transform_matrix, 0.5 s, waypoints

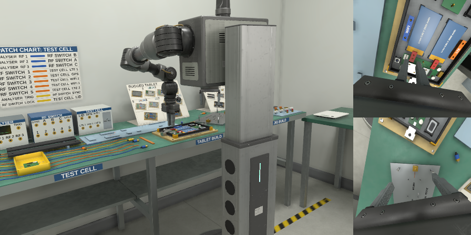R 493 -258 142, 0 0 -100, 72 69 0, 100. L 447 57 60, 0 0 -100, -98 -20 0, 19. Base. Camera -915 798 434, 85 -49 -21, -50 -86 -4
right matrix: -0.691 0.723 0.000 0.493 0.723 0.691 -0.003 -0.258 -0.002 -0.002 -1.000 0.142; gripper: 0.100
left matrix: 0.199 -0.980 0.002 0.447 -0.980 -0.199 0.001 0.057 -0.001 -0.002 -1.000 0.060; gripper: 0.019
base: 0.000 0.000 0.000

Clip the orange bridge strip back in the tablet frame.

right matrix: -0.691 0.723 0.000 0.492 0.723 0.691 -0.004 -0.258 -0.003 -0.003 -1.000 0.142
left matrix: 0.841 -0.541 0.005 0.426 -0.541 -0.841 0.002 0.165 0.003 -0.004 -1.000 0.074; gripper: 0.023
